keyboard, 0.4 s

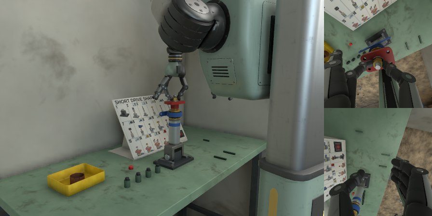R 302 144 1264, 0 100 0, 90 0 -43, 63, tips 0 -41 144, 23 40 146, 0 40 146, -23 39 147. L 56 128 1096, 0 100 -1, 97 0 26, 17, tips 0 18 145, 23 -87 141, 0 -17 147, -23 -88 140. Base. Camera 423, 0 16 99, 100 0 0

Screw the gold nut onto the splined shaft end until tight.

L> z2 thumb 0 24 11 index 0 -2 -2 middle 0 -36 19 ring 0 -1 1
